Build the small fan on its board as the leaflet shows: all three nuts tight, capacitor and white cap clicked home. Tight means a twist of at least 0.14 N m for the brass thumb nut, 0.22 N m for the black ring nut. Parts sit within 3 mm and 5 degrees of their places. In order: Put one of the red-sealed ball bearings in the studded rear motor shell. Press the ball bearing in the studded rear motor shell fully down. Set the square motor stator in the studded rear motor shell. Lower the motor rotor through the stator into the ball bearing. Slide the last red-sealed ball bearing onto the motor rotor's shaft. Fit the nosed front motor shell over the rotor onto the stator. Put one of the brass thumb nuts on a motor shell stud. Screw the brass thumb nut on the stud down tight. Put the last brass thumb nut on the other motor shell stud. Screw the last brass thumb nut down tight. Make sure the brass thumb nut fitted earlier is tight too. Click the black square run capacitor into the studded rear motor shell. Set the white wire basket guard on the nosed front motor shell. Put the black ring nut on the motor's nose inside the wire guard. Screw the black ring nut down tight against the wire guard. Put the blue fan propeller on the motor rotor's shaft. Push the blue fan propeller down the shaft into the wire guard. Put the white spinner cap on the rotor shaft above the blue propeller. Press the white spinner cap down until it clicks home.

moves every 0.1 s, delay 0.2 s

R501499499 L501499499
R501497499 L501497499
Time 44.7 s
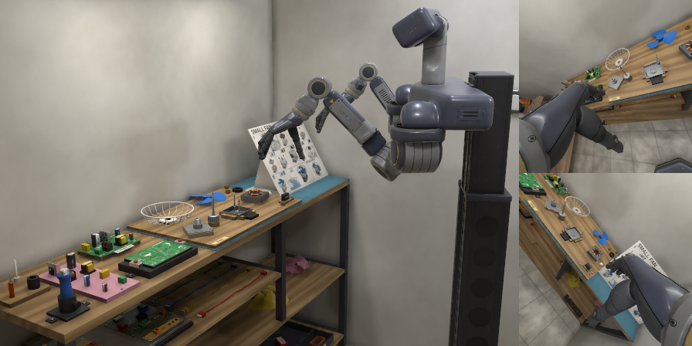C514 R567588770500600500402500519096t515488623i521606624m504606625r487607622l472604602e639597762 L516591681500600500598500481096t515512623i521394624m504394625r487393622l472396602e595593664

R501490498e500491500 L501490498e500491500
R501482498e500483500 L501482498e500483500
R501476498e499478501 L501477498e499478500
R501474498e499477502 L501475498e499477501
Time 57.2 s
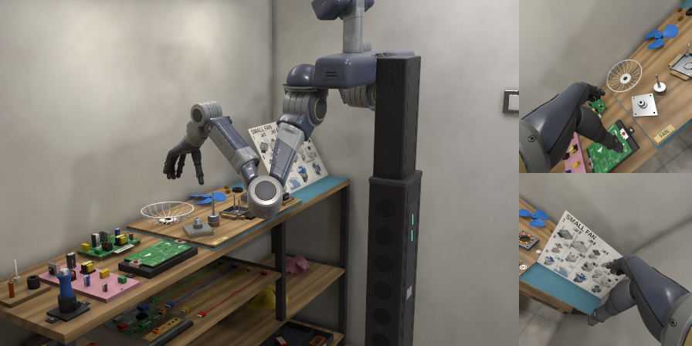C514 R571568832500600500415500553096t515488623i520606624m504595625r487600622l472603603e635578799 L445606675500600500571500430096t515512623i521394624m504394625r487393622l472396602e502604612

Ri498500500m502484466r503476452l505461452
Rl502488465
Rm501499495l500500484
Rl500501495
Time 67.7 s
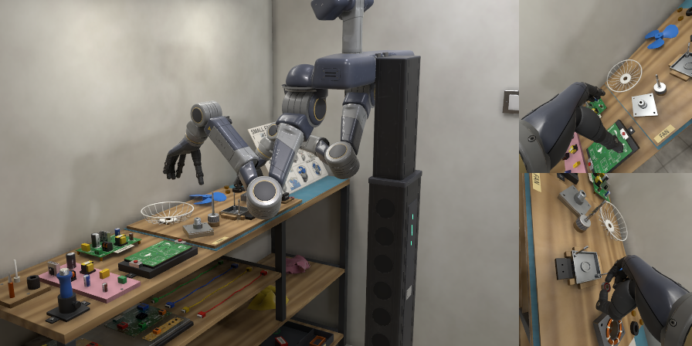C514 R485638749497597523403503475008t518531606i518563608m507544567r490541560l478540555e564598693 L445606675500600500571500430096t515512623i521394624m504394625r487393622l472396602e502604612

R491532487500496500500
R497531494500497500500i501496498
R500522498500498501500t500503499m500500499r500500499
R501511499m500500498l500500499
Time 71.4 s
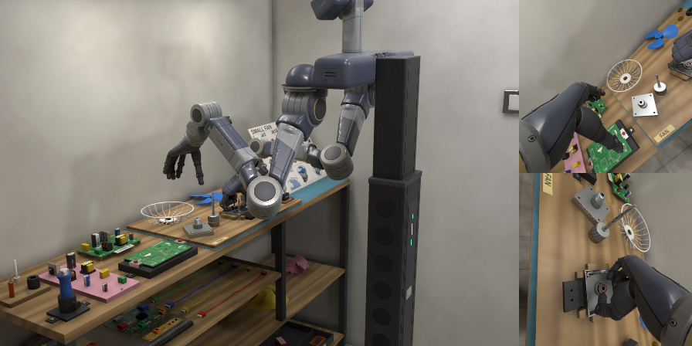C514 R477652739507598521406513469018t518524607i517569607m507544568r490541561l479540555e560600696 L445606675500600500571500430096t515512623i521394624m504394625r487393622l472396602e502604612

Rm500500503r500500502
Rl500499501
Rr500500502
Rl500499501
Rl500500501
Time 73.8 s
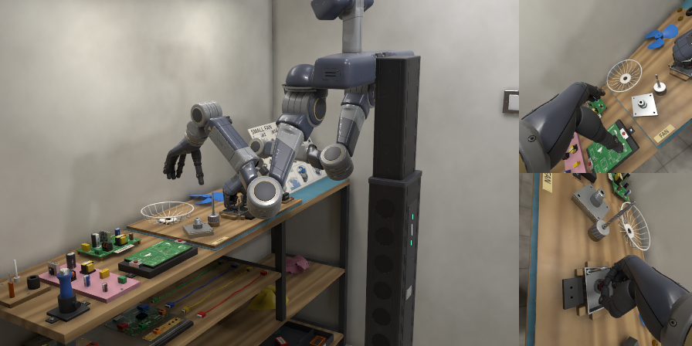C514 R478653741507598521406513469000t517540607i519552608m507544574r491540566l478540559e560601697 L445606675500600500571500430096t515512623i521394624m504394625r487393622l472396602e502604612

R502509501t501501498i501497499
R502512501i500498500m500500497r500500497
R503515500t501510495i501492496m500500497r499501498l500500498
R504516500t503518490i503485491m500500497r499501498
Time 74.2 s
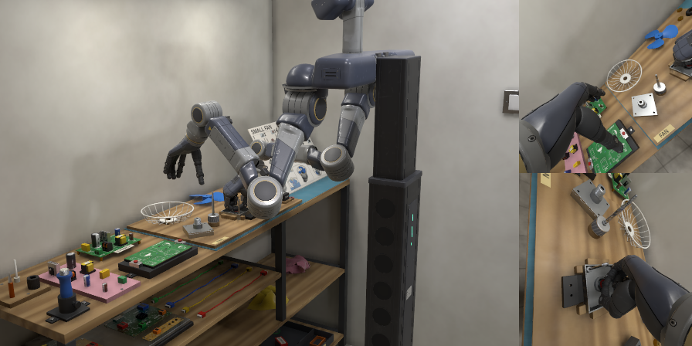C514 R477654742505598521406512469000t518539605i520550606m507544571r491540563l479540557e560601698 L445606675500600500571500430096t515512623i521394624m504394625r487393622l472396602e502603612

R504516501t503523486i504483487m500500497r500500497l500500498
Rm500500497r500500497l500501498
Rm500500497l501501498
Rm500500497r500501497l500501498
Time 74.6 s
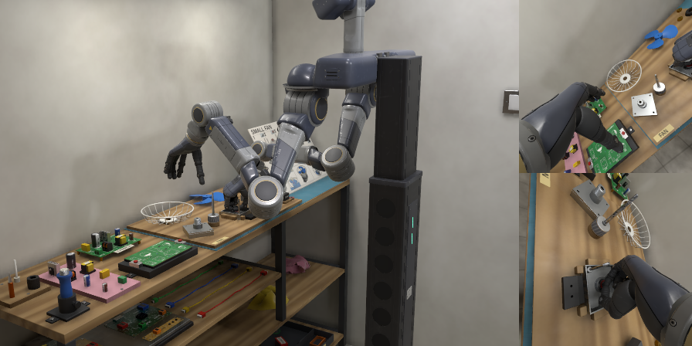C514 R477655742504598520406510469000t518539605i520549605m507544568r490540560l479540554e560602698 L445605675500600500571500430096t515512623i521394624m504394625r487393622l472396602e502604612

Rm500500497l500501498
Rm500501498
R504515501r500501499
R504509501m500501499
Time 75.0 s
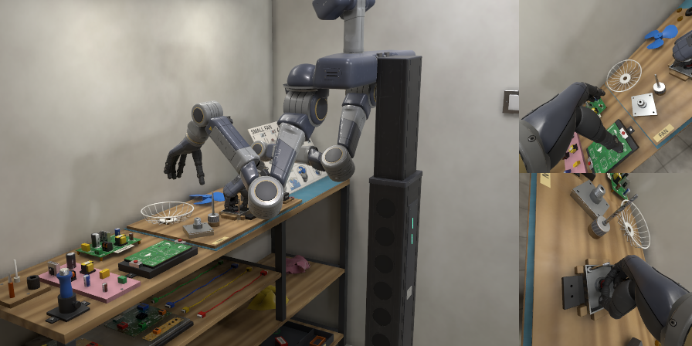C514 R477655742504598520406510469000t518539604i520549605m507545563r490541557l478541551e560602698 L445605675500600500571500430096t515512623i521394624m504394625r487393622l472396602e502604612

R504502501t503522487i504483488
R503496501t502515491i502489492m500500502r500500501l500500501
R503489501t501502498i500501498m500498507r500497503l501498503
R503484500t500493501i498510501m500498508r500499505l501498507
R502485499t500492501i498511501m499499508r500499505
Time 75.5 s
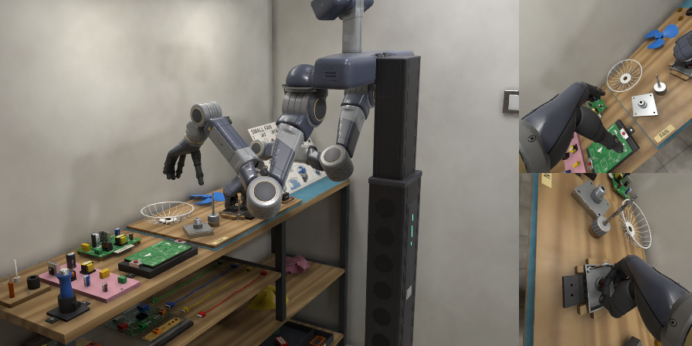C514 R478654742507598520406513469000t517541606i520550607m507545563r490542557l478542552e560601698 L445606675500600500571500430096t515512623i521394624m504394625r487393622l472396602e502604612

R501491500i499508502m499499504
Rm500500502r500500502l500500502
Rm500501501r500500502
Rm500501501r500500502
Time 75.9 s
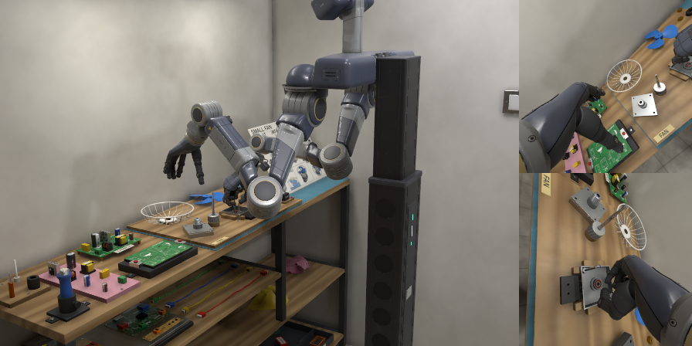C514 R478649742507598521406513469003t518534606i518561608m506543573r490540563l479539558e559600697 L445605675500600500571500430096t515512623i521394624m504394625r487393622l472396602e502603612

Rr500500502
hold
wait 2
R503491503499502500500
R506480506498505501500
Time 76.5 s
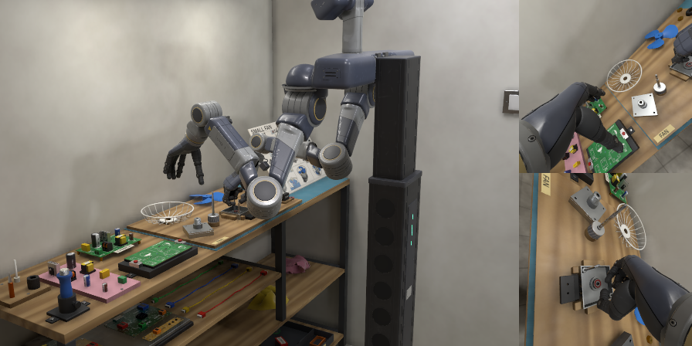C514 R478649742507598521406513469005t518533606i518561608m506544574r490540566l479539559e559600697 L445606675500600500571500430096t515512623i521394624m504394625r487393622l472396602e502603612

R509469510498507501500e496495497
R512461513498508501500e495497500
R513456515497509502500e491494500
R512454515497510502500e487495504
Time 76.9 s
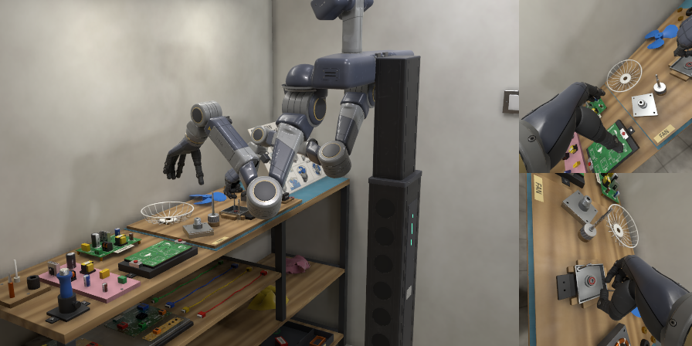C514 R480641744507598518404512474005t518533606i518561608m506544574r490540566l479539559e558598696 L445606675500600500571500430096t515512623i521394624m504394625r487393622l472396602e502604612

R513454515497510501500e484492504
R514455517497510501500
R519460522497511501500
R524468528497512501500
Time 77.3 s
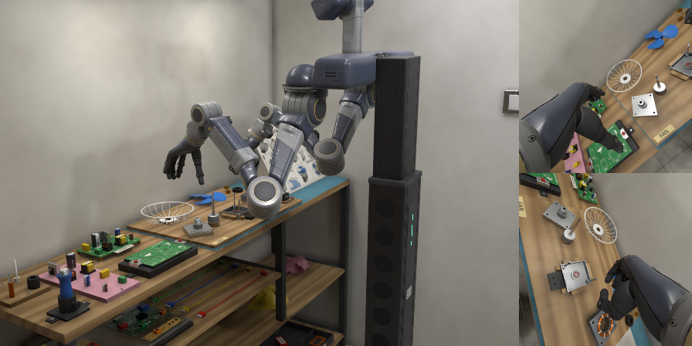C514 R485620751507599513401508489005t518533606i518561608m506544574r490540566l479539559e553595696 L445606675500600500571500430096t515512623i521394624m504394625r487393622l472396602e502604612

R528480533497511502500
R529490535498510502500e479481506
R522497525499507501500e484478499
R510499509e493487498
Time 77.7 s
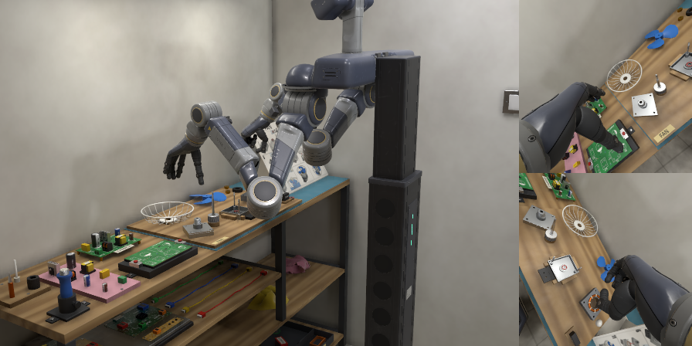C514 R495606762506600507400505506005t518533606i518561608m506544574r490540566l479539559e543588698 L445606675500600500571500430096t515512623i521394624m504394625r487393622l472396602e502604612

Re500498499
hold
hold
hold
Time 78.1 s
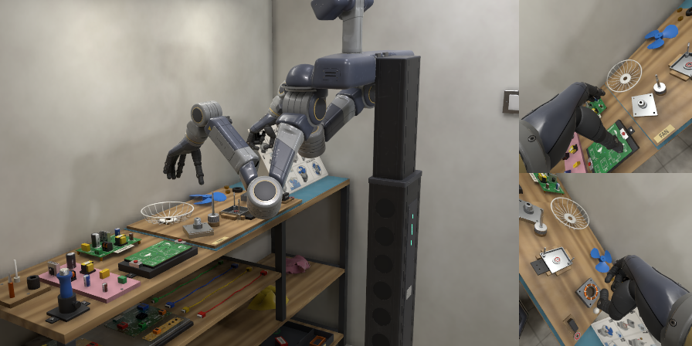C514 R500605768505600506401504512005t518533606i518561608m506544574r490540566l479539559e539582698 L445606675500600500571500430096t515512623i521394624m504394625r487393622l472396602e502603612

hold
Rt500497504i499504505m500500504r500500501
Rt500486513i498516514m499502518r500497509l500499504
Rt501470517i500531516m498521540r498510538l501498523
Rt499464512i502533509m497553544r497538553l497520544
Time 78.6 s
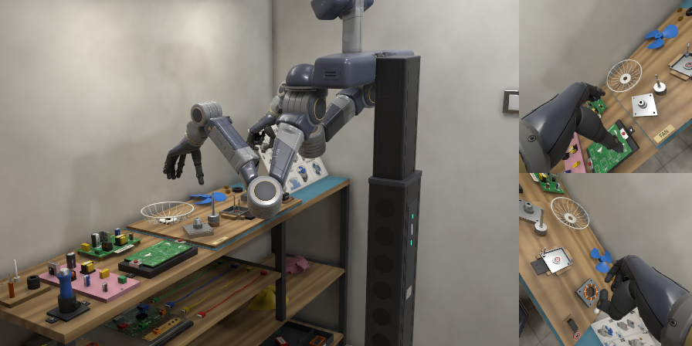C514 R500605768505600506401505512013t518528612i517568616m506543581r491539569l479539560e539583698 L445606675500600500571500430096t515512623i521394624m504394625r487393622l472396602e503603612

Rt498471503i502523502m499552529r496565541l493556540
Rt497484499i503510500m500539509r499556516l492559519
Ri503505499m501518500r501525501l495542497
Ri502503499r501510498l500516494
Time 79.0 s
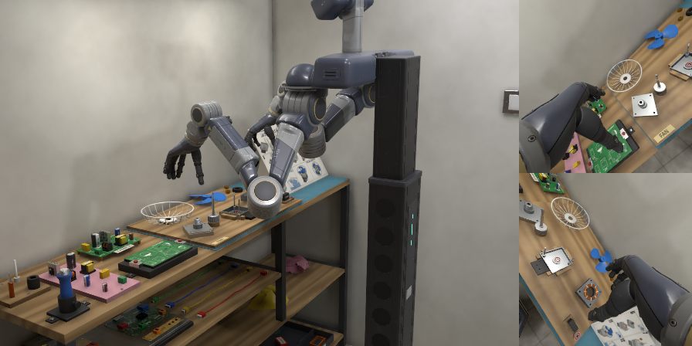C514 R500605768505600506401505512091t516492624i518602625m504594626r487588624l474576610e539583698 L445606675500600500571500430096t515512623i521394624m504394625r487393622l472396602e503603612

Rl501507496
hold
Rl500502499
hold
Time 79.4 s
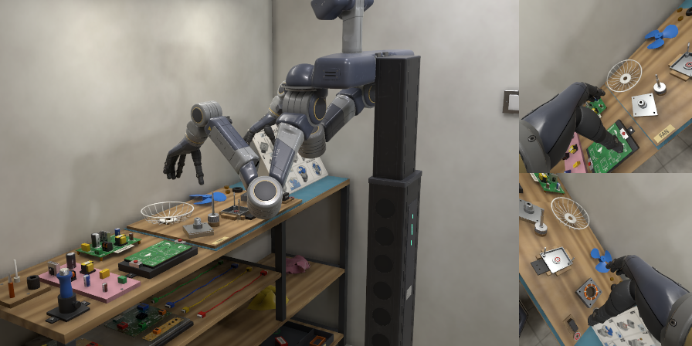C514 R500605768505600506401505512096t515488623i521606624m504606625r488606622l472602603e539583698 L445606675500600500571500430096t515512623i521394624m504394625r487393622l472396602e503603612

hold
hold
hold
hold
hold
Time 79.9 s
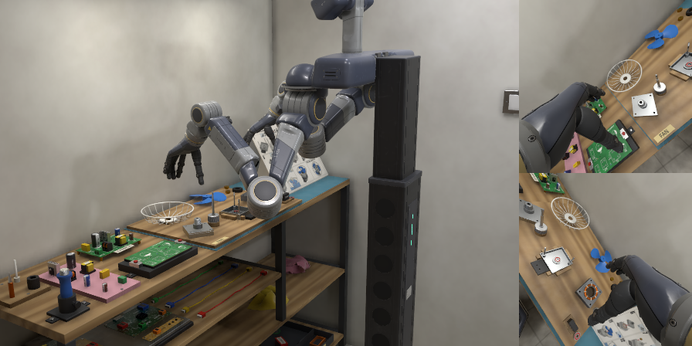C514 R500605768505600506401505512096t515488623i521606624m504606625r488607622l472604602e539583698 L445606675500600500571500430096t515512623i521394624m504394625r487393622l472396602e503603612

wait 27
R501501500
R501502500
R502504500500501500500e504508501
R502506499500502500500e507513501
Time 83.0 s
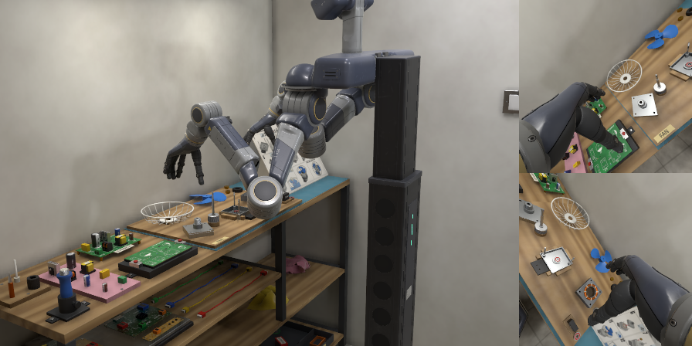C514 R500606768505600506401505512096t515488623i521606624m504606625r488607622l472604602e540583698 L445606675500600500571500430096t515512623i521394624m504394625r487393622l472396602e503603612

R502507499501502500500e509515501
R502508499501502500500e512518502
R502510498501503500500e515521505
R502512498500503500500e517523505
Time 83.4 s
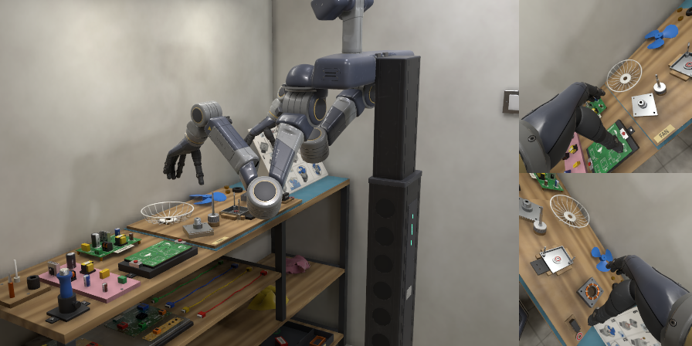C514 R500609768506600507401505514096t515488623i521606624m504606625r488607622l472604602e544590699 L445606675500600500571500430096t515512623i521394624m504394625r487393622l472396602e502604612

R502514499500503500500e518525506
R503515499501503500500e522527509
R504515499501503501500e525529512
R504515499501504501500e527528515
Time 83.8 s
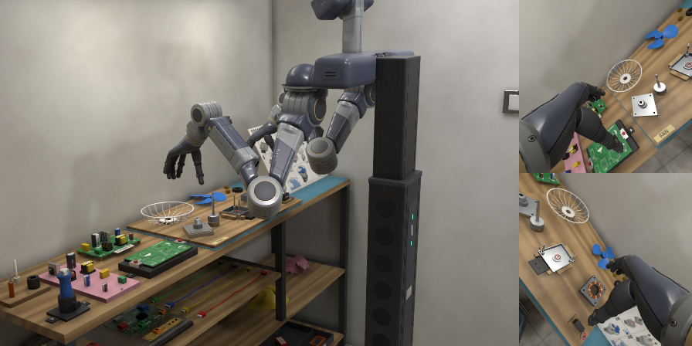C514 R500614767506600507402505518096t515488623i521606624m504606625r488607622l472604602e550597701 L445606675500600500571500430096t515512623i521394624m504394625r487393622l472396602e502604612

R504516500501504501500e528528518
R505516500500503501500e530527522
R506516501500503501500e531526526
R506515502500503502500e532524529
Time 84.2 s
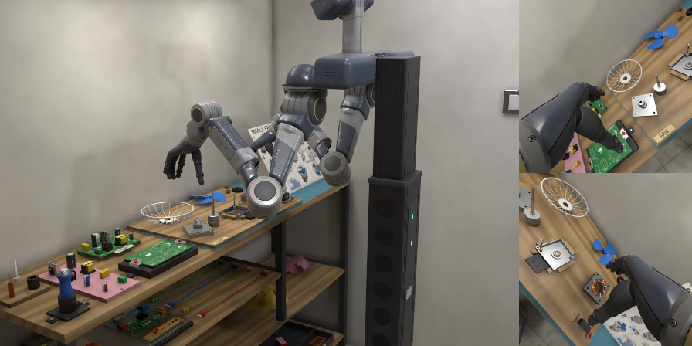C514 R501621767506599508403504524096t515488623i521606624m504606625r488607622l472604602e562610708 L445606675500600500571500430096t515512623i521394624m504394625r487393622l472396602e502604612

R506514503500503502500e532522532
R506512504500503502500e531518536
R506511504500503502500e530515539
R506510505499503502500e529511541
